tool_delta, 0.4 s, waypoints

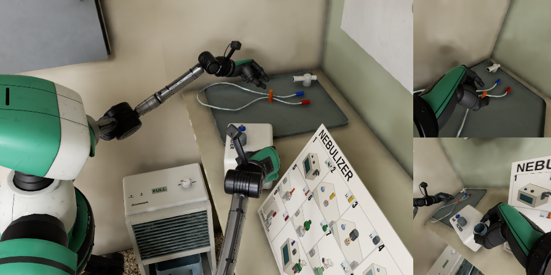R 58 700 767, -34 59 73, 91 2 41, 19, tips 15 24 124, 15 70 125, 6 45 64, -10 43 57, -22 42 51. L 146 783 1230, 72 65 -24, -31 -1 -95, 15, tips 15 -25 124, 15 -68 125, 6 -43 74, -10 -40 66, -22 -39 60. Base. Camera 867, -4 64 77, 100 7 0

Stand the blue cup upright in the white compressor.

R482499513500498500484t500507499i502493498m500500500r500499500l500500500 L500500500499500499501t500500500i500499500m501500500r501500500l500501500
